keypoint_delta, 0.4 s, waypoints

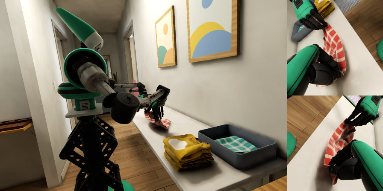R 59 307 885, 0 100 -1, -28 1 96, 0, tips 16 41 125, 22 52 126, 5 49 126, -13 47 121, -28 49 109. L -9 305 1104, 0 100 0, -36 0 93, 0, tips 15 -41 125, 21 -53 126, 5 -49 127, -13 -47 122, -28 -49 109. Base. Camera 408, -1 16 99, 100 9 0

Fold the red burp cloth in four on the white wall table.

R506435498501500500503500500t505540477i496477489m500487493r500500500 L505436505499499500499499500t506461478i498524489m500513493r500500500 B500500500
